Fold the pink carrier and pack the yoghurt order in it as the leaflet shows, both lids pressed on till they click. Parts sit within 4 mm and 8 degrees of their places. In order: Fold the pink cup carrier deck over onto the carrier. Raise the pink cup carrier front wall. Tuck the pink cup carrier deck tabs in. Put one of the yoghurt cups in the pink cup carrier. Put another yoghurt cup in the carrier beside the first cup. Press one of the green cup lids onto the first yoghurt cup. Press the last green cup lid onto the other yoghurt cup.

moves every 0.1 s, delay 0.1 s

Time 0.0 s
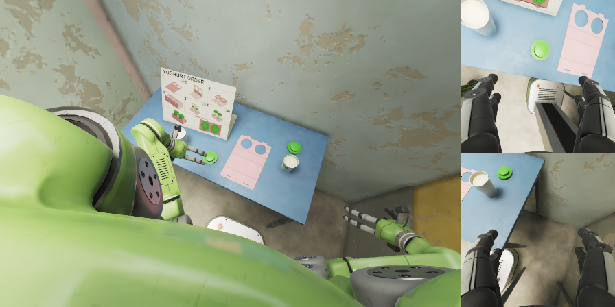C563 R628675274503583556600499495126t518426647i518574647m482574647r482426647e551639231 L454675334525596516595480475126t518574647i518426647m482426647r482574647e463635254

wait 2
Re500499500 Le500506501
hold
R499499499e500499500 Le499507502
R499499499 L499499499
hold
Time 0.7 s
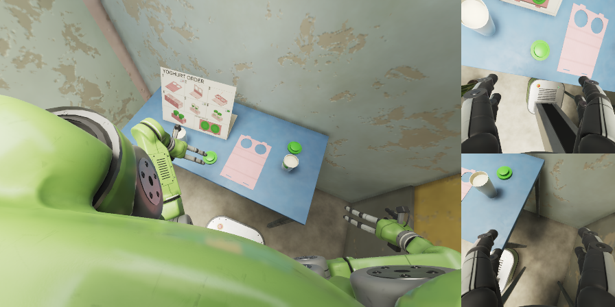C563 R628674274503583556600499495126t518426647i518574647m482574647r482426647e551637231 L454674334525596516595480475126t518574647i518426647m482426647r482574647e463637255

hold
hold
B500502499
B499507496
L499500500 B498516492
B497525487
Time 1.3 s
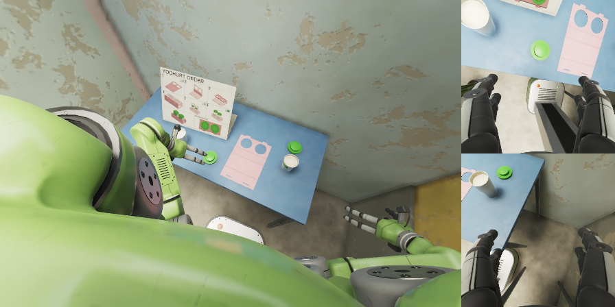C563 R627675274503583556600500495126t518426647i518574647m482574647r482426647e548637231 L453674334524596516595480475126t518574647i518426647m482426647r482574647e460637256

B496534482
B495542478
B494549475
B494555472
B494559470
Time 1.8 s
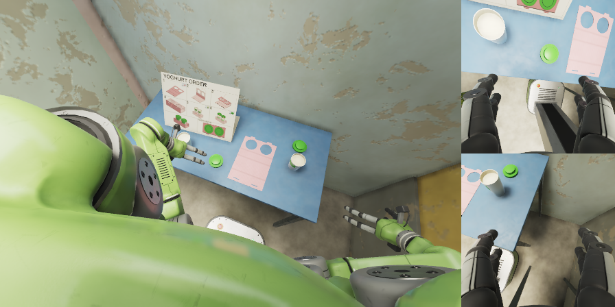C563 R627675275503583556600499495126t518426647i518574647m482574647r482426647e547637231 L453674334525596516595480475126t518574647i518426647m482426647r482574647e460637257

B494563468
B493565467
B493565466
B493565466
B494563467
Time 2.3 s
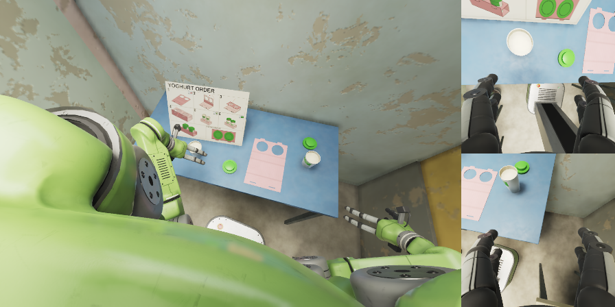C563 R628674274503583556600499495126t518426647i518574647m482574647r482426647e548637231 L454674334525596516595480475126t518574647i518426647m482426647r482574647e460637256

B494560469
B494555472
B494549475
B495543478
B496535481
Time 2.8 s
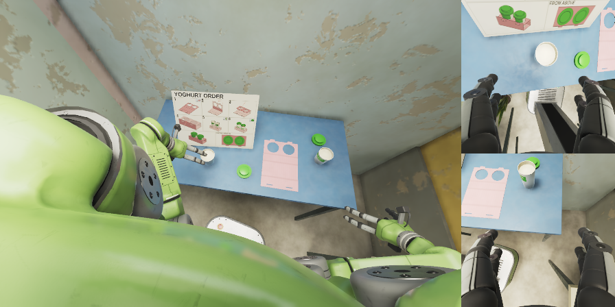C563 R628674274504583556600499495126t518426647i518574647m482574647r482426647e550637231 L454675334525596515595479475126t518574647i518426647m482426647r482574647e462637256

B497527486
B498518491
B499509495
hold
hold
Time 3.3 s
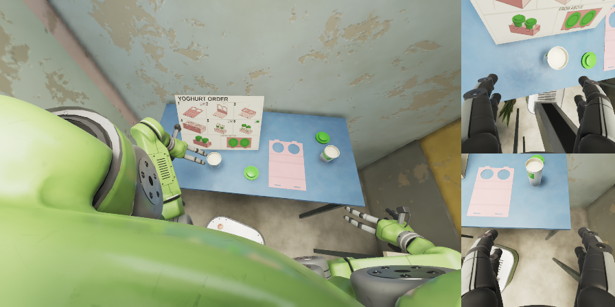C563 R629674274504583556600499495126t518426647i518574647m482574647r482426647e553637230 L455675334525596515595479475126t518574647i518426647m482426647r482574647e464637254

hold
hold
hold
hold
hold
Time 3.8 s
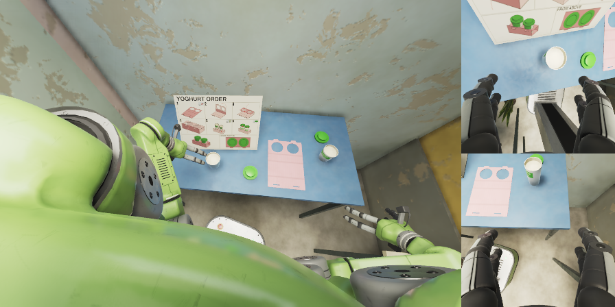C563 R628675274503583556600499495126t518426647i518574647m482574647r482426647e551637231 L454674334525596516595480475126t518574647i518426647m482426647r482574647e463637255

hold
hold
hold
hold
hold
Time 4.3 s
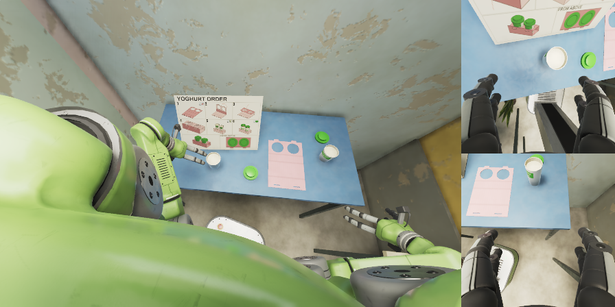C563 R628675274503583556600499495126t518426647i518574647m482574647r482426647e551637231 L454674334525596516595480475126t518574647i518426647m482426647r482574647e463637255

hold
hold
hold
hold
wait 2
R500500508499498502500t500501500i500499500m500499500r500501500 L503496520500498502500
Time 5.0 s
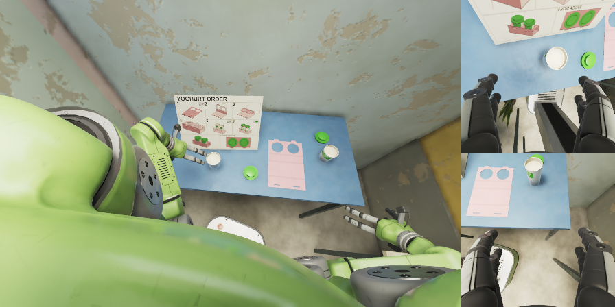C563 R628675274503583556600499495126t518426647i518574647m482574647r482426647e551637231 L454674334525596516595480475126t518574647i518426647m482426647r482574647e463637255

R501501517498496505500t500507500i500494500m500494500r500506500 L507492541501497504500
R501501524497495506500t500512500i500488500m500488500r500512500 L513487551502497505500
R500501526497495506500t500511500i500489500m500489500r500511500 L517485550502496505500
R499500527497494506500t500509499i500490499m500490499r500510499 L523482546504496505500
R499499526496494506500t500506500i500489500m500489500r500511500 L527480542505496504500
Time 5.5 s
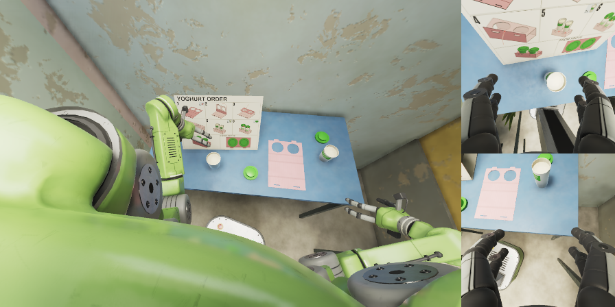C563 R628675287488586551599510505101t518441647i518558647m482558647r482442647e561635233 L462667359514597520598489481126t518574647i518426647m482426647r482574647e458637274

R498497525496495506500t500505500i500489500m500489500r500511500 L531478538506496504500
R497496524496495505500t500505500i500488500m500488500r500512500 L533478534508496503500
R495496525496495504500t500507500i500489497m500489497r500511497 L537478530510496503500
R494495526496496504500t500508500i500489492m500489492r500511492 L540479527511496503500
R493495525495496504500t500508500i500487486m500487486r500513486 L543480524513496502500
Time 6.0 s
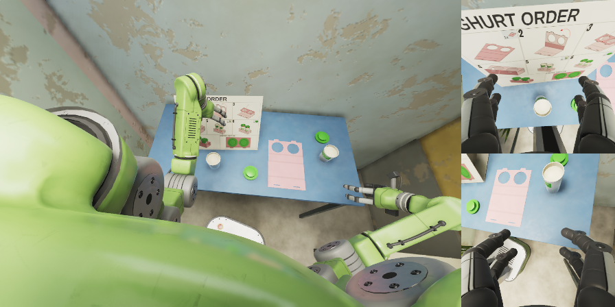C563 R625674299478588543597519512075t518450647i518541644m482541644r482459644e571632240 L479657376506594533599498488126t518574647i518426647m482426647r482574647e463635288

R492495525495496503500t500509496i500490487m500490487r500510487 L544482521516496501500
R491494524496496503500t500509492i500496493m500496493r500504493 L546483517520496501500
R489494523496497503500t500509490i500498497m500498497r500502497 L546485513523497500500
R488493523496498502500t500509489 L542485508526499498500
R487494523495498501500t500512496i500491496m500491496r500509496 L535486502528501496500
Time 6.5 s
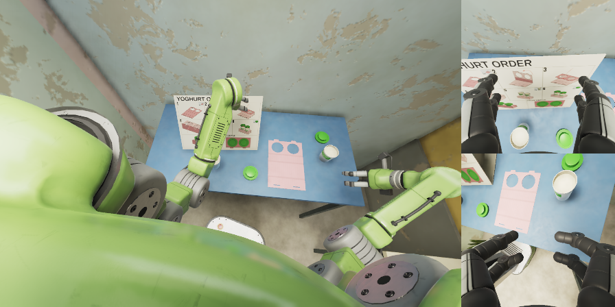C563 R620672312471590533595526515050t518465636i518531631m482531631r482469631e576627248 L503648386502576564600502494126t518574647i518426647m482426647r482574647e469638286

R487493523496498500500t500498502i500500499m500500499r500500499 L527486496528503494500
R486494522496499500500t500499498 L521484492528505494500
R484495522496501499500t500499495 L515481487528506493500
R484495522496502499500i500502501m500502501r500498501e499499514 L511479483528508493500e484505477
R484495522495503498500 L507476478527511493500e471505463
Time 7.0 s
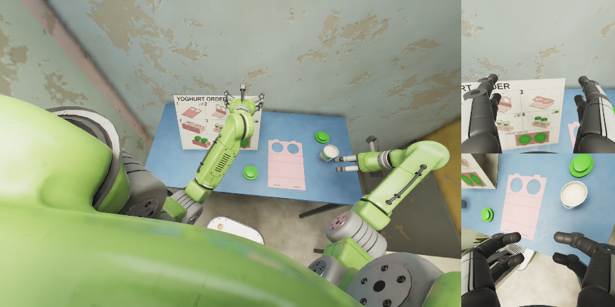C563 R613669324471592525596526514046t518469631i518531630m482531630r482469630e576624255 L515638383515537592599497486126t518574647i518426647m482426647r482574647e461644269

R485495523495503497500 L505474473526513494500
R485495523495503497500 L504472467525515495500
R485495522495502497500 L505472465523517496500
R486494521496502497500 L508475464520519498500
R487494521496502498500 L511480464517520500500
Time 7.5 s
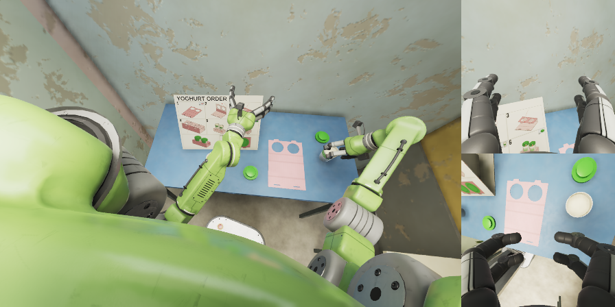C563 R606667336477596517597522507047t518469631i518531631m482531631r482469631e576620264 L520622367542496591591500458126t518574647i518426647m482426647r482574647e446643251

R487494520496502498500 L510487472513517501500
R487492519496501497500 L504493485507509501500
R489494514497501498500
hold
L499500499501500500500
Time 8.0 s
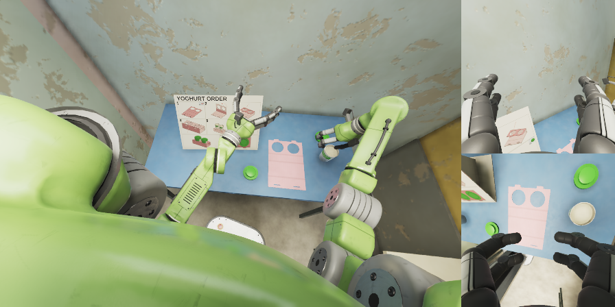C563 R601664344480597512598520503047t518469631i518531631m482531631r482469631e575616271 L523619359556487582583507445126t518574647i518426647m482426647r482574647e444639246

hold
hold
R499499499
hold
hold
R499499499 L499499499
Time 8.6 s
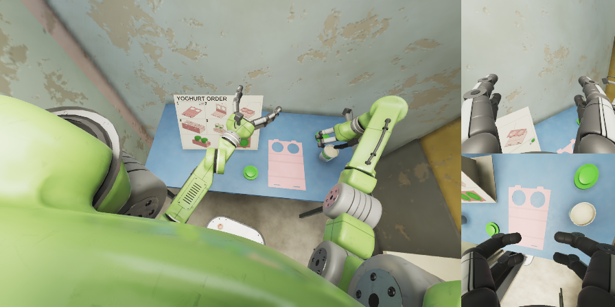C563 R601664344480597512598520503047t518469631i518531631m482531631r482469631e575617271 L523619359556487582583507445126t518574647i518426647m482426647r482574647e444639246

hold
hold
hold
L499498499
L500495499501500499500
L501489499504501497500e502498502
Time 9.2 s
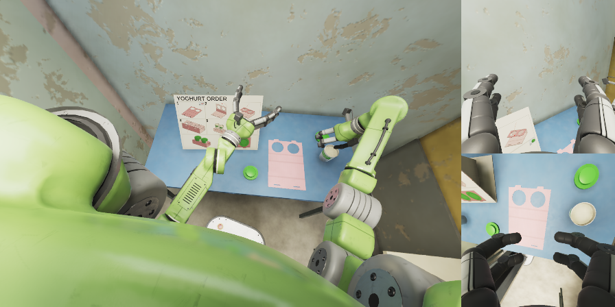C563 R601664344480597512598520503047t518469631i518531631m482531631r482469631e575617271 L523618359555486582583507445126t518574647i518426647m482426647r482574647e444639246

Re500502502 L502482499507501495500e503497503
L503476498509502493500e504498505
Re500503500 L507471494511504492500e505498506
L511465489513508492500
L515464484515511492500e507497509
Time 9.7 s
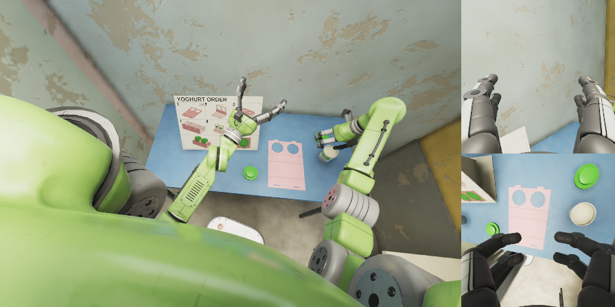C563 R601666344480597512598520503047t518469631i518531631m482531631r482469631e575619271 L526606357558466574580507441126t518574647i518426647m482426647r482574647e446638248

R499499499 L521466476515515494500e508502510
L527470470515520496500
L533477464514524500500
L536490460511527505500
L538502457508529511500
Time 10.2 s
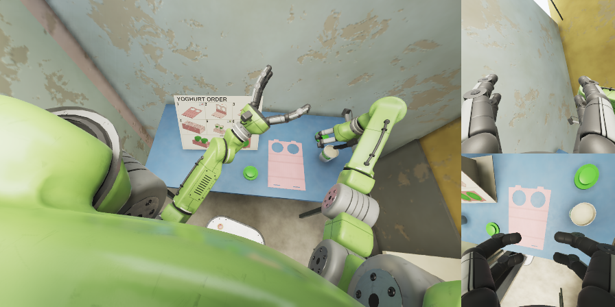C563 R601665344480597512598520503047t518469631i518531631m482531631r482469631e575618271 L542591340577449539555521419126t518574647i518426647m482426647r482574647e450636254

L537517457504530517500
L534530460501528522500
L527542465497525527500
L519551472494522532500
L510556480492517535500
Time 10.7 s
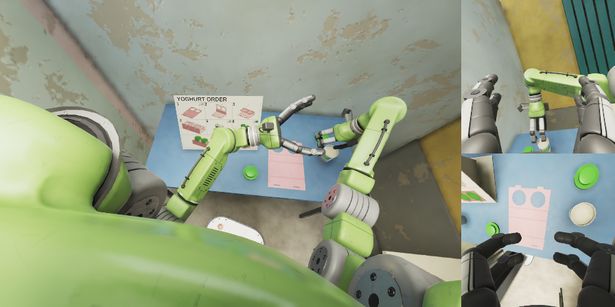C563 R601665344480597512598520503047t518469631i518531631m482531631r482469631e575618271 L559609320599487497501530405126t518574647i518426647m482426647r482574647e454633260

L500557488491511536500
L492555495490506535500
L485550499490502533500
L481543503492499531500
L479536505494497527500
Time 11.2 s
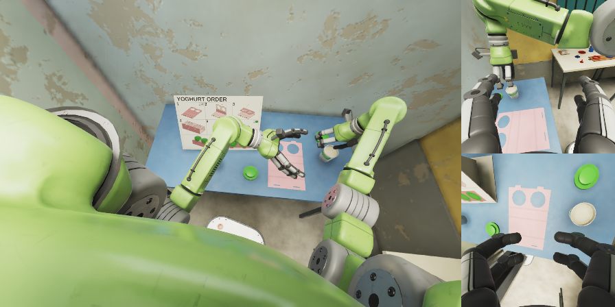C563 R601665344480597512598520503047t518469631i518531631m482531631r482469631e575618271 L554639318589543484480506402126t518574647i518426647m482426647r482574647e457628264

L480527506495496522500
L483520505496496517500
L488512503498497511500
L494506501499498506500
hold
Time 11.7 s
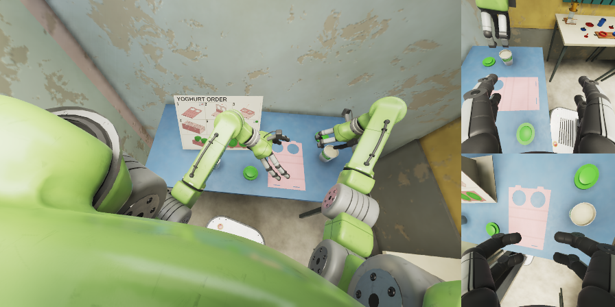C563 R601665344480597512598520503047t518469631i518531631m482531631r482469631e575618271 L547649320576564486485495401126t518574647i518426647m482426647r482574647e458626266

hold
hold
hold
R491495509498501498500
R482490519497503495500
R474486529496504493500
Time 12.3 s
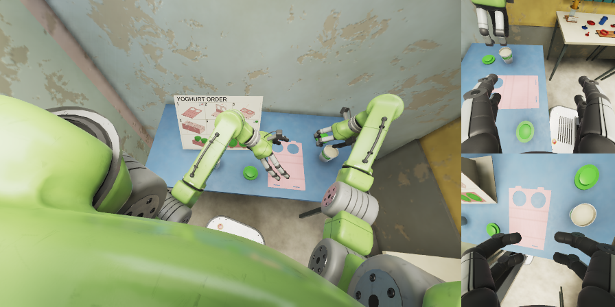C563 R597663348483598510599517501047t518469631i518531631m482531631r482469631e573617275 L547649320575564486486495401126t518574647i518426647m482426647r482574647e458626266

R470484533495505492500
R468483535495505492500
R469483535495505492500
R473485530496505493500
R479487523497504494500
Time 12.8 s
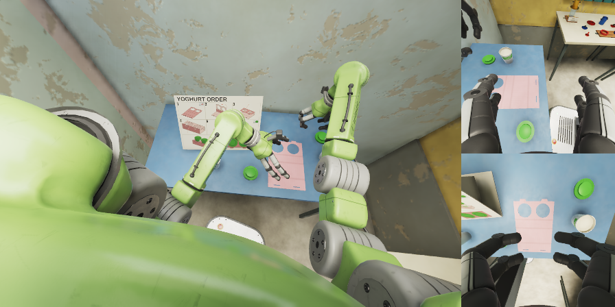C563 R583656365498600501600503491047t518469631i518531631m482531631r482469631e566605290 L547649320575564486486495401126t518574647i518426647m482426647r482574647e459626266

R488493512
R495496504500501499500
hold
R501499498
hold
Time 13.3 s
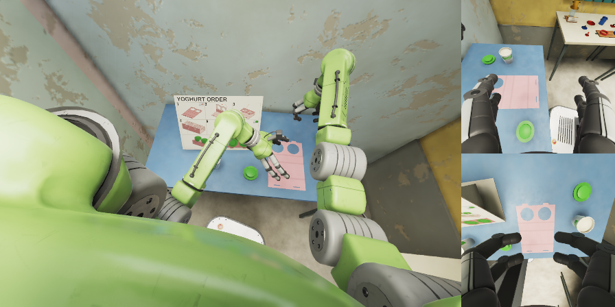C563 R580654369501600500599499489047t518469631i518531631m482531631r482469631e564602294 L547649320575564486486495401126t518574647i518426647m482426647r482574647e458626266

hold
R500500498
hold
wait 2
R500500498 L499500498
R500504499e501506502 L499504499e500504500
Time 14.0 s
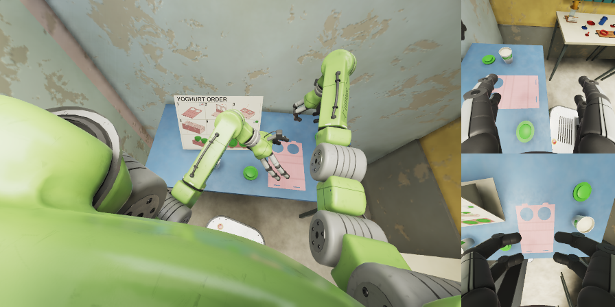C563 R580654368501600500599499489047t518469631i518531631m482531631r482469631e564602293 L547649320575564486486495401126t518574647i518426647m482426647r482574647e458626266

R500510499e501511502 L500510499e500510501
R500515499e501516502 L500516499e501517501
R500519499e501519501 L500519499e500520501
R500524499e500522501 L500524499e500522500
R500525499e500523501 L500526499e500522500
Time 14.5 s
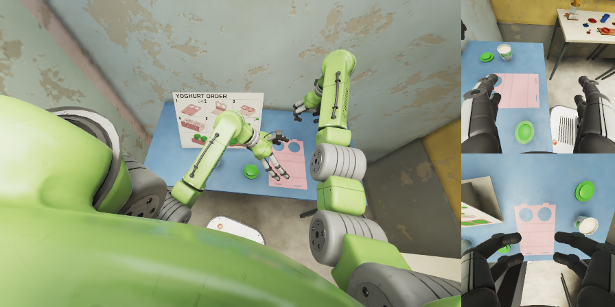C563 R580654369501600500599499489047t518469631i518531631m482531631r482469631e564604294 L547650320575564486486495401126t518574647i518426647m482426647r482574647e458627266

R500524498e500523501 L499525499e500523500
R499521499e500522501 L499522499e500523501
R499521498e500521501 L500520499e501523501
R500521499e500521501 L500520499e501522501
R500522499e501521501 L500521499e500522501
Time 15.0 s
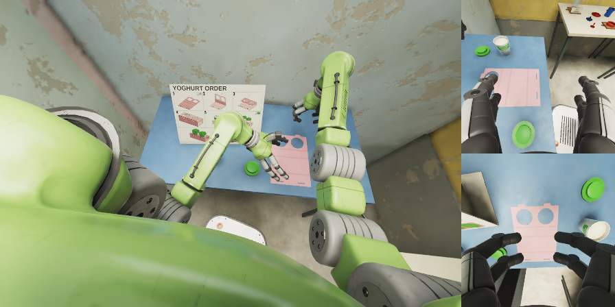C563 R580656368501600500599499489047t518469631i518531631m482531631r482469631e564603293 L547650320575564486486495401126t518574647i518426647m482426647r482574647e458626266

R500519499e501521502 L500521499e500522500
R500519499e500521501 L500521499e500522500
R500520499e500521501 L500521499e500522500
R499522499e500521501 L499521499e500522500
R499521499e500521501 L499521499e500522500
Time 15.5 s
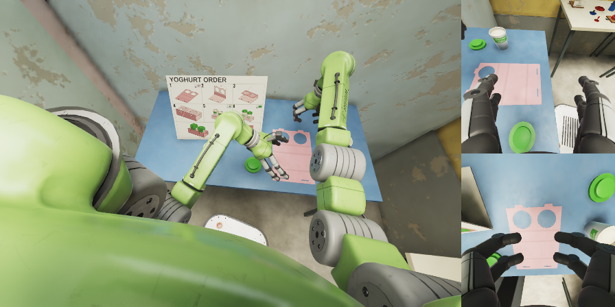C563 R580655369501600500599499489047t518469631i518531631m482531631r482469631e564604294 L547651320575564486486495401126t518574647i518426647m482426647r482574647e458627266

R500520499e500521501 L500520499e500521500
R500520499e501521501 L500521499e500521501
R500521498e501521501 L500521499e500522501
R500521498e500521501 L500521499e500522500
R500519499e500520501 L500519499e500521501
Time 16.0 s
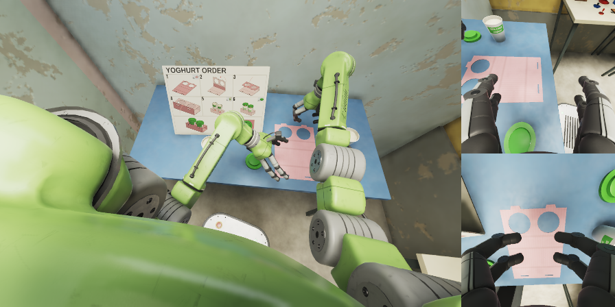C563 R580656368500600500599499489047t518469631i518531631m482531631r482469631e564604293 L547651320575564486486495401126t518574647i518426647m482426647r482574647e458627266

R499518499e500519502 L500518499e500520501
R499516499e500518501 L500516499e501519501
R500512499e501515502 L500512499e501517501
R500505499e501509502 L499506499e501511501
Le500504501
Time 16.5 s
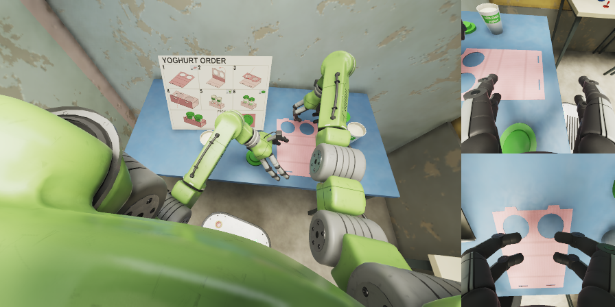C563 R580654369501600500599499489047t518469631i518531631m482531631r482469631e564603294 L547649320575564486486495401126t518574647i518426647m482426647r482574647e458626266

hold
L500500499
hold
hold
R498506500
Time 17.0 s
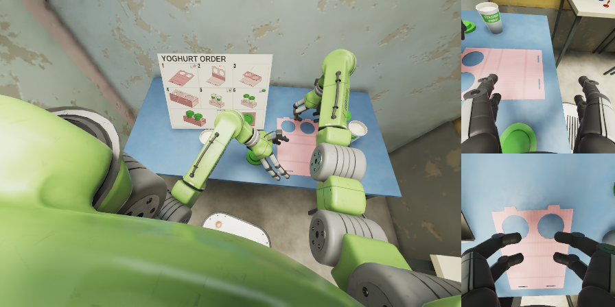C563 R580654369501600500599499489047t518469631i518531631m482531631r482469631e564602294 L547649320575564486486495401126t518574647i518426647m482426647r482574647e458625266

R496517501500499500500
R494526501
R493529502500499501500
R494528501
R497524500501499500500
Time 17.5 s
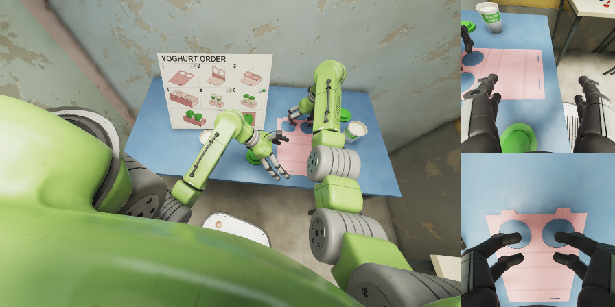C563 R578666370500600499600500490047t518469631i518531631m482531631r482469631e563606294 L547649320575564486486495401126t518574647i518426647m482426647r482574647e459625266

R499519499
R499515499
R499510499
hold
R500501499
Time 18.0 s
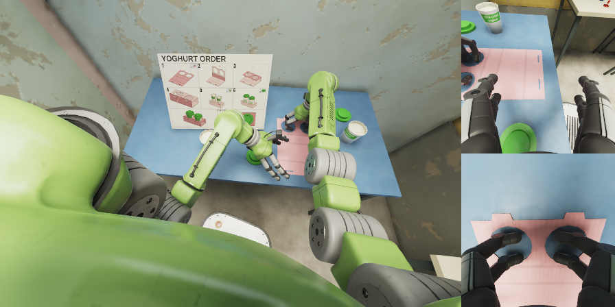C563 R577673370500600500600500491047t518469631i518531631m482531630r482469631e563609294 L547649320575564486486495401126t518574647i518426647m482426647r482574647e459626266

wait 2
Rt500502500i500497500m500497500r500503500
Rt500508500i500491500m500491500r500509500
Rt500511500i500488500m500488500r500512500
Rt500512500i500488500m500488500r500512500
Rt500506500m500489500
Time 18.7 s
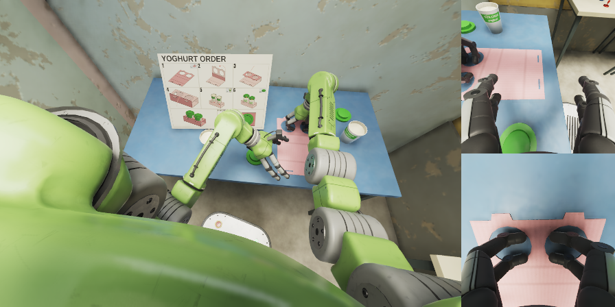C563 R578673370500600500600500491031t518476632i518524632m482524631r482476631e563609294 L547649320575564486486495401126t518574647i518426647m482426647r482574647e459626266

Rt500501497i500492496m500492496r500507496
Rt500505494i500485491m500485491r500514491
Rt500510493i500480488m500481488r500520488
Ri500482490m500482490
R499498499
R499496499
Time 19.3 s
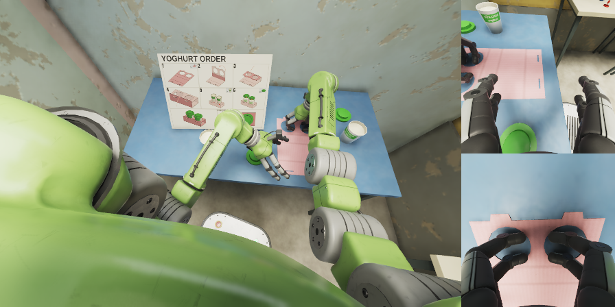C563 R578673370500600500600500491031t518475631i518523631m482523631r482475631e563609294 L547649320575564486486495401126t518574647i518426647m482426647r482574647e459626266

R500496499
hold
hold
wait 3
R499498499
hold
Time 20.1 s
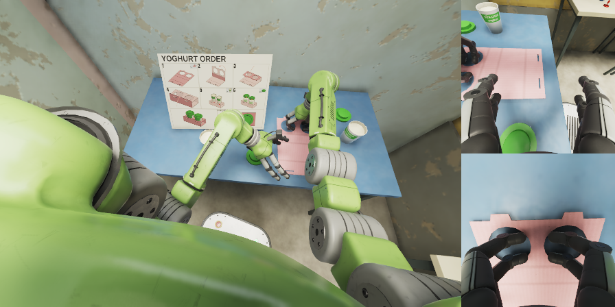C563 R578672370500600500600500491031t518475631i518523631m482523631r482475631e563609294 L547649320575564486486495401126t518574647i518426647m482426647r482574647e458625266

hold
hold
B496496500
B486488499
B476478497
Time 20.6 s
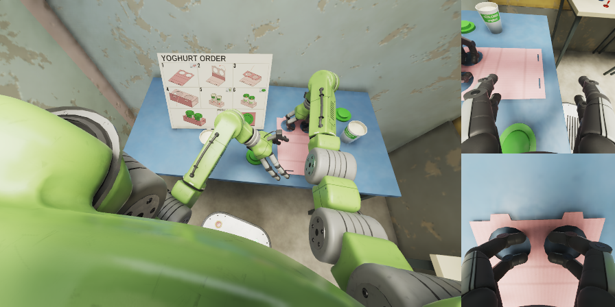C564 R578672369500600499600500491031t518475631i518523631m482523631r482475631e564608291 L547649319576564485485494401126t518574647i518426647m482426647r482574647e459625264

B471474497
B475477497
B486487499
hold
hold
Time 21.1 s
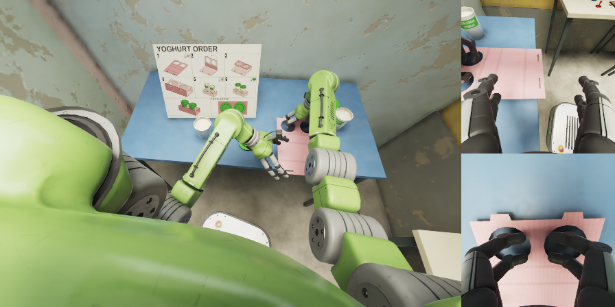C563 R577671372499600501600501491031t518475631i518523631m482523631r482475631e561609298 L546649322575565486486496401126t518574647i518426647m482426647r482574647e457626270

hold
hold
hold
hold
hold
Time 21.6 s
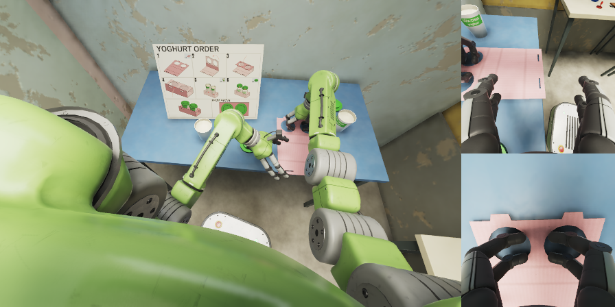C563 R577672370500600500600500491031t518475631i518523631m482523631r482475631e563609294 L547649320575564486486495401126t518574647i518426647m482426647r482574647e458626266

hold
hold
hold
R503499495t500513494i500479488m500479488r500524487 L505508495
R505499492500499500500t500516491i500474483m500474483r500528482 L510517491
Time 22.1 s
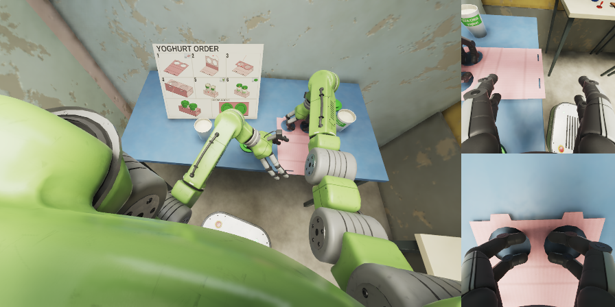C563 R578672369500600500600500491031t518475631i518522631m482523631r482475631e563609293 L548650320575564486486495401126t518574647i518426647m482426647r482574647e459626265

R504499494t500517491m500473483r500529482 L513523490
L513523491501499500500
L511520493
L508516494
L504513496
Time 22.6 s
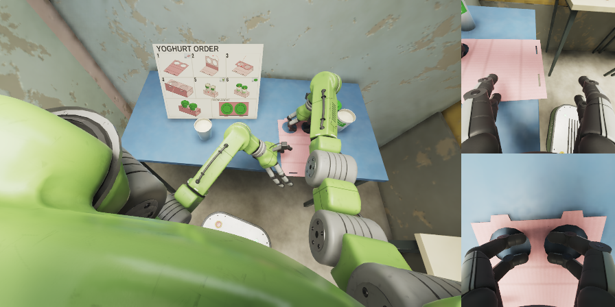C563 R579672368500600500600500492030t517476631i518522630m482522630r482476631e563609293 L554661316575564487486496401126t518574647i518426647m482426647r482574647e458629265

R500499498501500500500 L501511497
R500498498507500499500 L500508499
R500498498513500499500 L500505499
R500496497517500499500 L499503499
R500493496518500498500
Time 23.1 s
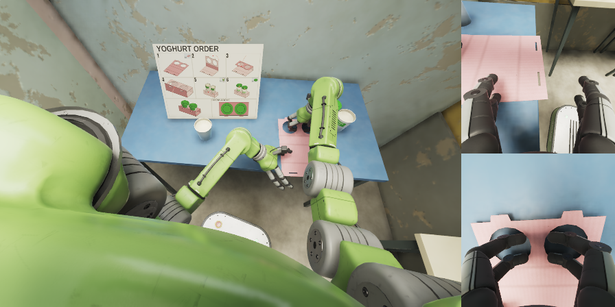C563 R579671368501599516600500492030t517476631i518522630m482522630r482476630e562617284 L554665316576564487486496401126t518574647i518426647m482425646r482574647e457630265

R499493496519500498500
R499494496519500498500
R499494495519500498500
R499494495520500498500
R499494494520500498500
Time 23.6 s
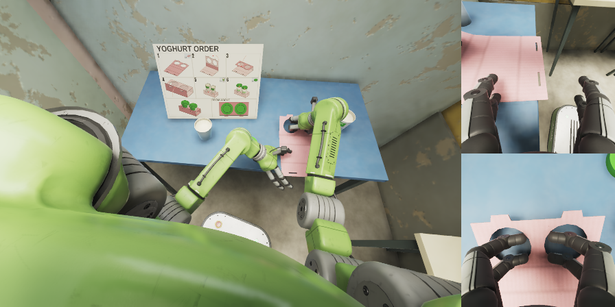C563 R579667368503588548600501492030t517476631i518522631m482522630r482477630e559630265 L554665316576564487486497401126t518574647i518426647m482426646r482574647e457630265

R499495494520500497500
R499495494520500497500
R499496494520500498500i499474483m499474485r499528483
R499496493520500498500 Lm500501500
R499497493520500497500
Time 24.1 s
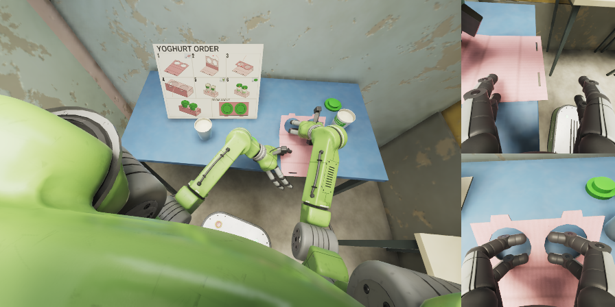C563 R579663366506564577600501492030t517476631i518522631m482522630r482477630e555638247 L554665316576564488486497401126t518574647i518426647m482426646r482574647e458630265

R499497493520500497500 Lm500501501
R499497492520500498500
R498497492520500498500
R498498492520500497500i499474482m499474485r499527483 Lm500502501
R498499492520500497500i499474482m499474485r499527483
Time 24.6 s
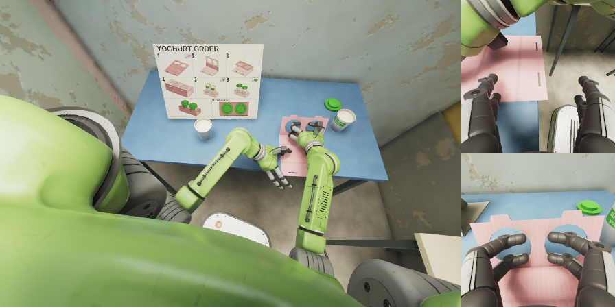C563 R578660363507534594600500493030t517476631i518522631m482522630r482477630e551642232 L554665316576564488487497401126t518574647i518426647m482425647r482574647e457630265

R499500492520500498500i499474482m499474484r499527483
R499501492519501499500i499474482m499474484r499527483
R500501492517501499500i499474482m499474484r499527483 Lm500502500
R500501494514501498500i499474482m499474484r499527483
R500501495512501498500i499474482m499474485r499527483
